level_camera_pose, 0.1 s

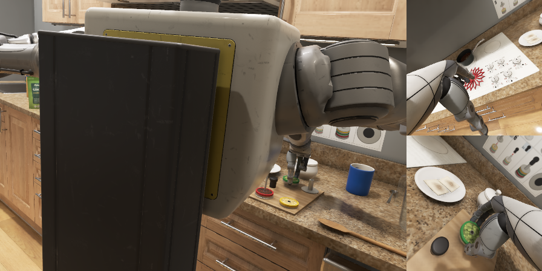R 349 391 1068, 0 100 0, 47 0 88, 48, tips 13 17 134, 26 82 135, 7 81 135, -11 45 63. L -223 148 1148, 0 100 0, -46 0 -89, 104, tips 9 10 133, 25 -112 135, 6 -113 135, -11 -113 131. Base. Camera 424, 3 25 97, 99 -10 0
R587598517500600500547500588048t500500500i500500500m500500500r500500500 L444537537500600500454500411104t500500500i500500500m500500500r500500500 B500500500

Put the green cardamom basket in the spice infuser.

R587586517500600500547500588034t500507500i499497500m501498500r500501500
